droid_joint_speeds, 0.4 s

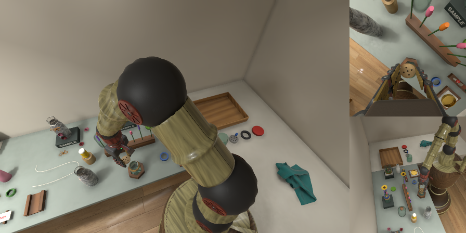R joints -19 5 32 110 1 33 -8, 458 152 160, 0 1 -100, 46 -89 0, 45. Torso joints 254. Camera 37 149 938, 50 -37 -78, -59 -81 0

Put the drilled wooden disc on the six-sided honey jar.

[0.04, -0.05, 0.08, 0.12, -0.02, -0.15, -0.31, 0.69, 0.000]
